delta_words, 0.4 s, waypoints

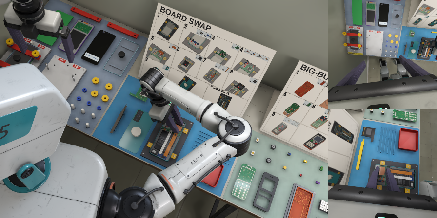R 127 1150 481, 38 91 -18, -43 0 -90, 25. L -274 863 578, 0 100 0, 98 0 -20, 128. Base. Camera 2031, 6 90 43, 100 -7 0

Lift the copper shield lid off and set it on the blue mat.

R right 0 tipaway 0 close 12 L right 0 B500500500
